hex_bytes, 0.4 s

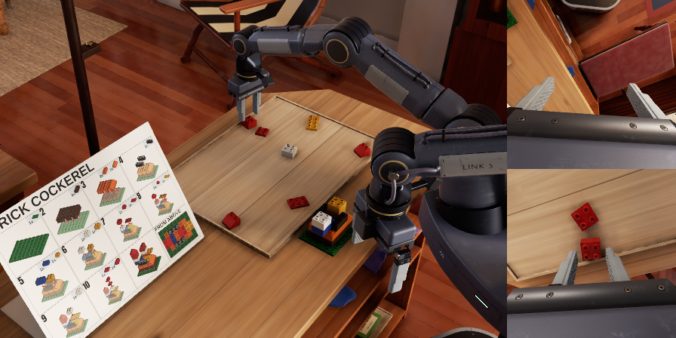R -4 1032 1502, 0 100 0, -76 0 -65, 42. L 215 816 751, 0 100 0, 38 0 -92, 110. Base. Camera 1084, 1 64 77, 100 -1 0

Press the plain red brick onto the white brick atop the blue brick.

7F57FA9127ED7F381C9EC800800800800800800000800800800
